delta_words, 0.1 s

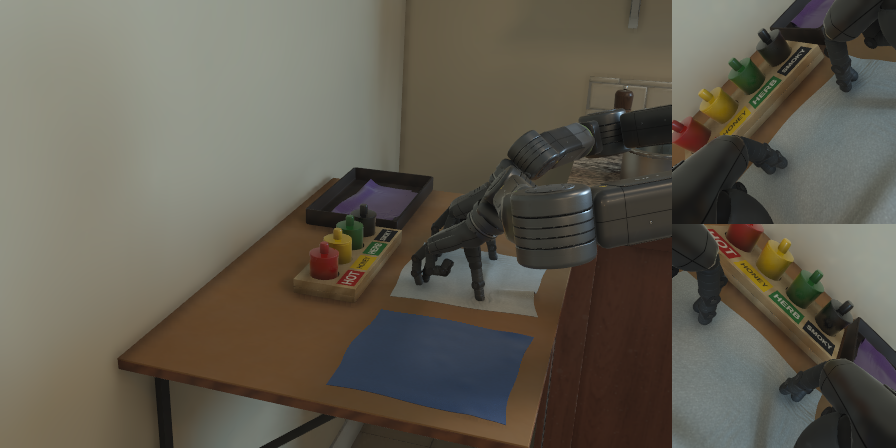R 255 617 1457, -2 100 0, -98 -2 20, 88, tips 15 -5 125, 23 97 127, 6 98 126, -10 40 64, -21 40 58. L 206 617 1305, -1 100 1, 82 1 -57, 96, tips 15 9 124, 24 -100 126, 7 -103 125, -10 -40 66, -21 -39 59. Base. Camera 1531, 0 36 93, 100 -1 0

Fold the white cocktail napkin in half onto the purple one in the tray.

R left 2 down 2 away 2 tipaway 0 close 50t501536501i499485501m500484499r500500497l500500498 L left 3 down 1 away 1 tipaway 0 close 29t501473503i499511502m500511501r500500497l500500497 B500500500
